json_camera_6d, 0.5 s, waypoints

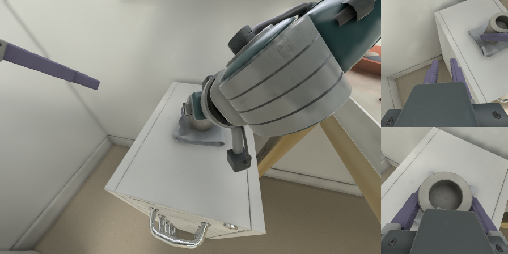R 25 -41 315, -14 -5 99, 98 -15 14, 71. L -186 -83 224, 36 8 93, 84 39 -37, 23. Head -32 48. Camera 248, 0 -67 -74
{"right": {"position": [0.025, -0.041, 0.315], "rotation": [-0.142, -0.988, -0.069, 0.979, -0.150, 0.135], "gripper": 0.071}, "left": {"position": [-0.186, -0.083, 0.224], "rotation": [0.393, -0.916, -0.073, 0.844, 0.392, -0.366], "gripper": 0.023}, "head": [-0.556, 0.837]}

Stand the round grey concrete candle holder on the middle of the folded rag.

{"right": {"position": [0.025, -0.035, 0.322], "rotation": [-0.143, -0.988, -0.067, 0.979, -0.151, 0.137], "gripper": 0.080}, "left": {"position": [-0.190, -0.084, 0.223], "rotation": [0.409, -0.909, -0.082, 0.835, 0.409, -0.368], "gripper": 0.023}, "head": [-0.556, 0.836]}
